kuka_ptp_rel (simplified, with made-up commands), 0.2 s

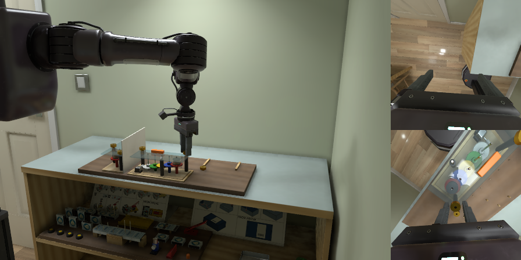R joints 83 69 -100 94 -74 -3 159, 455 -393 106, 0 0 -100, 70 72 1, 32. L joints 142 57 -147 92 -78 25 115, 480 420 290, 0 0 -100, 0 -100 0, 110. Torso joints 837. Base. Camera -648 -799 497, 92 31 -25, 32 -95 0

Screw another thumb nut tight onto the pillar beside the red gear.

R: PTP_REL {A1 0.52, A2 -0.16, A3 -0.61, A4 -0.08, A5 0.00, A6 0.31, A7 -21.34}
